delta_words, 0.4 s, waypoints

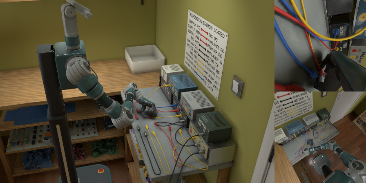R 68 1029 1405, 8 73 -67, 99 1 13, 7, tips 18 31 106, 18 64 108, 6 43 74, -10 40 66, -22 39 59. Base. Camera 1031, -1 51 86, 100 1 0

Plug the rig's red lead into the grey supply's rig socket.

R left 1 away 3 tipaway 0 close 1t500500500i500499500m500500499r500500500l500500500 B500500500
